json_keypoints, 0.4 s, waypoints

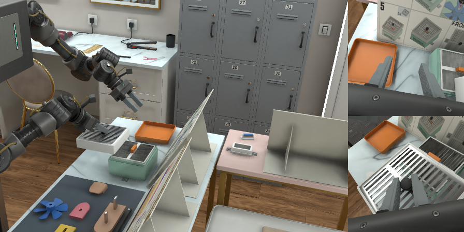R 475 77 169, 44 63 -64, 82 -57 0, 21. L 536 295 181, 75 -1 -67, -1 -100 0, 50. Camera 1083 -1203 917, -22 87 -44, 96 27 5
{"right": {"points": [421.5, 2.4, 246.2, 457.8, 89.2, 169.0, 491.3, 65.8, 169.2]}, "left": {"points": [446.3, 296.0, 261.1, 535.4, 260.2, 181.2, 536.3, 329.8, 181.3]}}

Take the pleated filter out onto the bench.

{"right": {"points": [363.2, -9.9, 223.3, 407.9, 71.1, 146.2, 424.3, 59.6, 146.2]}, "left": {"points": [457.6, 227.4, 249.0, 546.9, 179.7, 169.1, 547.3, 274.4, 169.1]}}
